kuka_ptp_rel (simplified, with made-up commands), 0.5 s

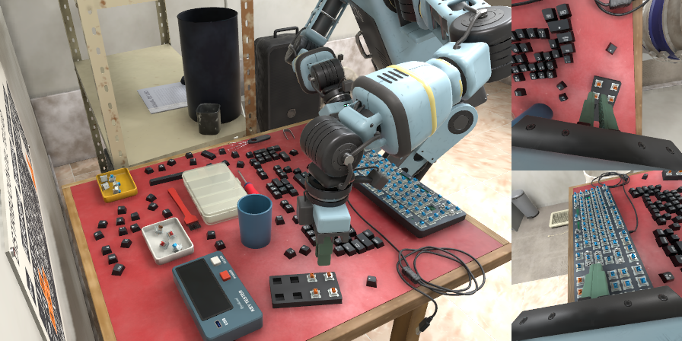R joints 62 -15 -85 89 49 -57 158, 191 313 784, -25 71 -66, 92 38 6, 0. L joints 96 89 -87 72 96 -72 -20, 365 706 816, 0 0 -100, 2 100 0, 10. Torso joints 397. Base. Camera 514 1258 1346, -6 -84 -54, -100 9 -2

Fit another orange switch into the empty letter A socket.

R: PTP_REL {A1 0.01, A2 -0.03, A3 0.01, A4 -0.09, A5 0.06, A6 0.02, A7 -0.05}
L: PTP_REL {A1 -0.79, A2 -0.19, A3 -0.52, A4 -0.95, A5 0.83, A6 0.82, A7 -0.99}
L: GRIP(9.8)
